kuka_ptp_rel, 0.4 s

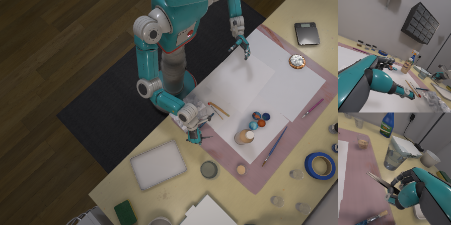R joints 36 28 -19 90 16 -71 65, 460 -200 72, 26 32 -91, 77 -63 0, 1, tips 11 21 72, 12 35 73, 5 29 43, -6 27 39, -14 27 35. L joints -39 54 2 123 26 25 91, 265 154 126, 36 -93 -6, -92 -35 -18, 63, tips 10 8 81, 14 -69 82, 3 -70 83, -8 -70 80, -19 -69 68. Torso joints 298. Camera 472 -357 970, -20 13 -97, 60 80 -2

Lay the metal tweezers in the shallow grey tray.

R: PTP_REL {A1 -4.87, A2 10.85, A3 7.71, A4 -5.74, A5 12.11, A6 7.54, A7 -11.05}
R: GRIP(0.0)
L: PTP_REL {A1 0.05, A2 0.00, A3 -0.04, A4 -0.02, A5 0.00, A6 -0.02, A7 0.01}
